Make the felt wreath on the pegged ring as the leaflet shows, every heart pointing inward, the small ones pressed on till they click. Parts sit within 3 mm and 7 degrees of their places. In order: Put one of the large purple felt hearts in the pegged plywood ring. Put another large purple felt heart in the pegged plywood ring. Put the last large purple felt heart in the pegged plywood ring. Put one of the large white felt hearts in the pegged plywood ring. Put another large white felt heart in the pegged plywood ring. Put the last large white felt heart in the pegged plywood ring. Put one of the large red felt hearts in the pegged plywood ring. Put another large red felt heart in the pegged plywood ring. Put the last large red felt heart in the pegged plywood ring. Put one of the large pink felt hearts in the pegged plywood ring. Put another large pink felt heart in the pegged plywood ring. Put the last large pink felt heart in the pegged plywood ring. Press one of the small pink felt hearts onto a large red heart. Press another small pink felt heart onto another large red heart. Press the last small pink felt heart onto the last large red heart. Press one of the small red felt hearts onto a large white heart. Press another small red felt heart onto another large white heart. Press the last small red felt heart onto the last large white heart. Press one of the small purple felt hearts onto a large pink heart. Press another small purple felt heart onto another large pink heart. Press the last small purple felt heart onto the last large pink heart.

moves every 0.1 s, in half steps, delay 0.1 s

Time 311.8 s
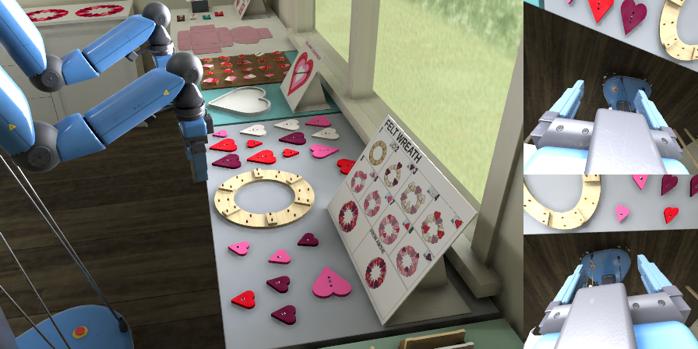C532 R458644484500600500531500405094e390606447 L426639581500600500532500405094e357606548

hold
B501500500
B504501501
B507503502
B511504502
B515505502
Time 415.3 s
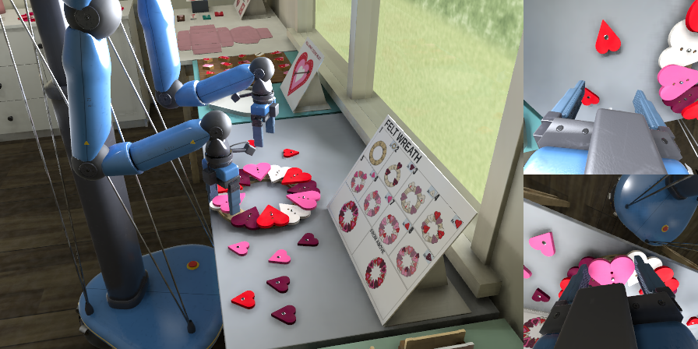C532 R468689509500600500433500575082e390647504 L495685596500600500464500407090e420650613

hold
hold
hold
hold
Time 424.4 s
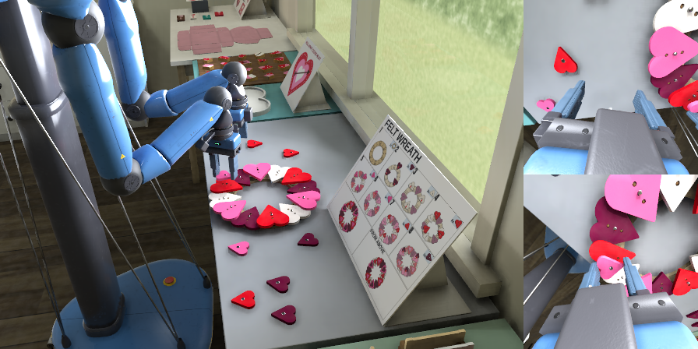C532 R467686542500600500594499465045e411649489 L475685589500600500480500402090e398650592

hold
R500500500
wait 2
R501512497
R502522496
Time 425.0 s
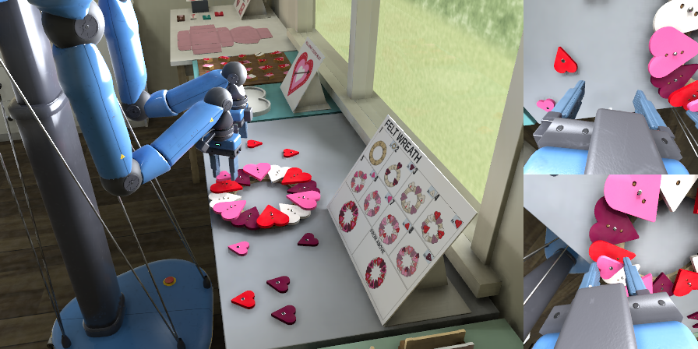C532 R467686542500600500594500465045e411649489 L475685589500600500480500402090e398650592

R502522499
R500520500502500499497
R500522500
R500524500500500500500
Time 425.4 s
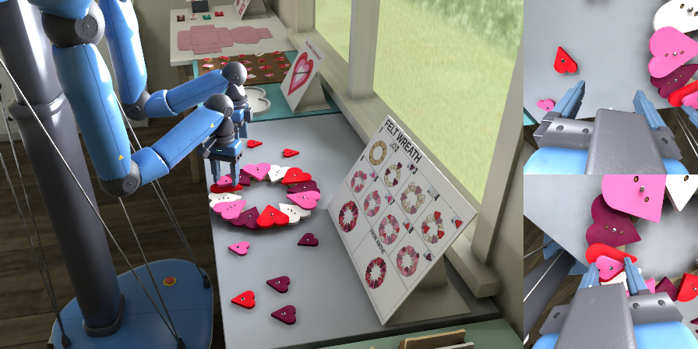C532 R467692542500600500594500465048e410649488 L475685589500600500480500402090e398649592

R500524500
hold
R499508498499500503490
R499496498
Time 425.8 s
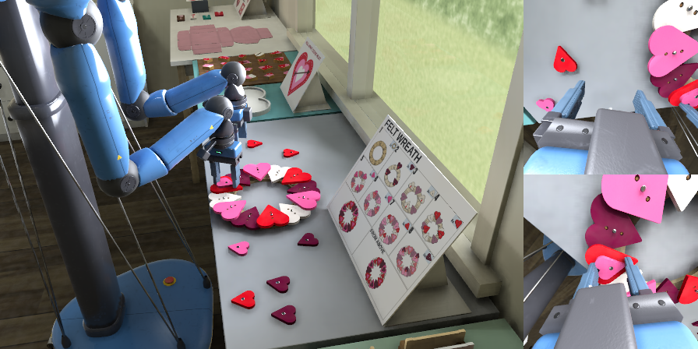C532 R467692542501600500594500465050e410649488 L474685588500600500480500402090e398649592

R500492500500500500500
R500492500
hold
hold
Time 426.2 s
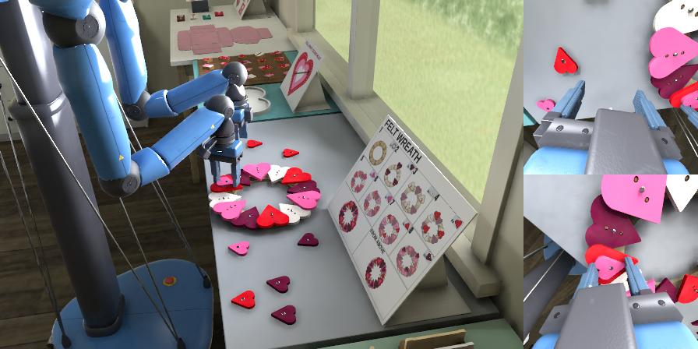C532 R467691542500600500594500465050e411649488 L475685589500600500480500402090e398650592

hold
hold
R500504500
R500506500500500500511
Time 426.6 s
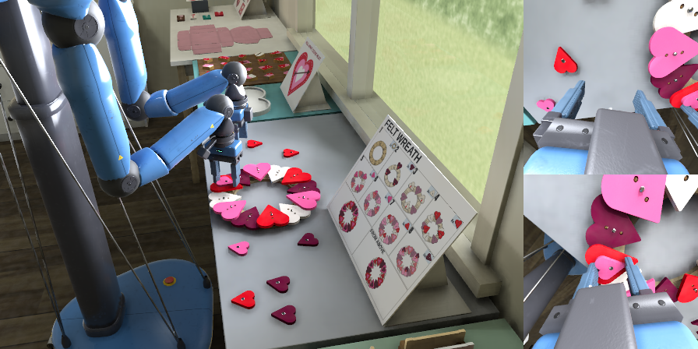C532 R467691542500600500594500465050e410649488 L475685589500600500480500402090e398650592

hold
R500502500
hold
R500496500
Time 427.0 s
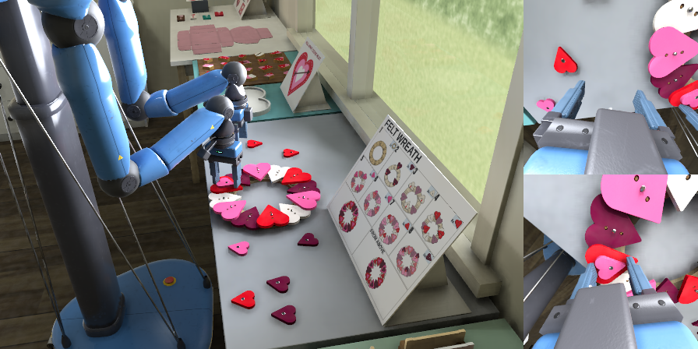C532 R467692542500600500594500465061e410649488 L475685589500600500480500402090e398650592

R500480500
R501466497
R502468483500498500500
R505478460500496500506
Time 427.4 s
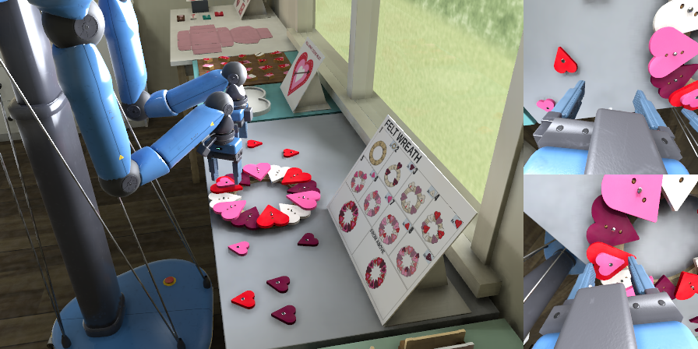C532 R467688542500600500594500465061e411649488 L475685589500600500480500402090e398649592

R512490421500494500500
R517498390498492501500
R519500378498490501500
R518500376499490498500
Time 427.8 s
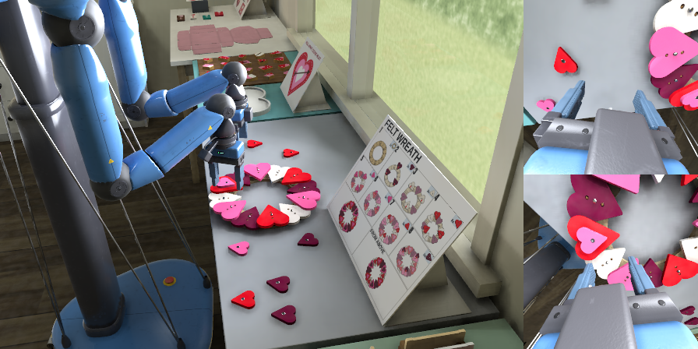C532 R471685522500600501595501470067e404649483 L475685589500600500480500402090e398650592

R518500376499490498500
R520502375497490499500
R520508375497490499500
R520516382497492499500
